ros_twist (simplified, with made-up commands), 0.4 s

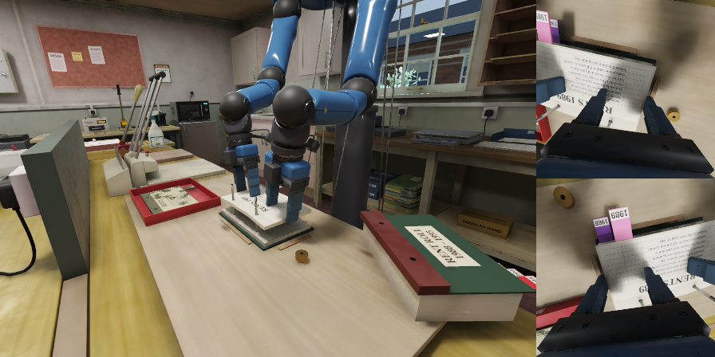R 509 158 87, -1 18 -98, -2 98 18, 64. L 507 311 88, 1 -18 -98, -3 98 -18, 64. Base. Camera 807 727 321, -51 -80 -30, -84 55 -3

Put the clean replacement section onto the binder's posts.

right_twist: {linear: {x: 0.000, y: 0.000, z: -0.059}, angular: {x: 0.00, y: -0.01, z: 0.01}}
right_gripper: {position: 0.063}
left_twist: {linear: {x: 0.001, y: 0.001, z: -0.059}, angular: {x: 0.00, y: 0.00, z: 0.00}}
left_gripper: {position: 0.063}
cmd_vel: {linear: {x: 0.000, y: 0.000}, angular: {z: 0.000}}
